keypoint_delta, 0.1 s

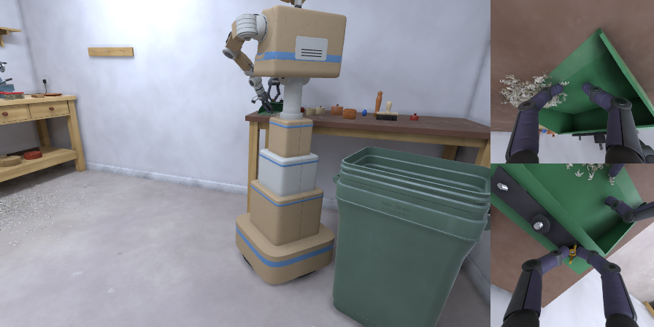R 206 164 1973, 0 100 -1, -93 0 -36, 8, tips 0 -12 146, 0 13 146. L 175 237 1847, 47 86 20, -40 0 92, 30, tips 0 24 146, 0 -22 147. Base. Camera 1116, 1 32 95, 100 -2 0

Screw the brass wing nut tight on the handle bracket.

R500501500493501489506501514t500511495i500484493 L500507499496501503500501495t500501500i500500501 B500500500
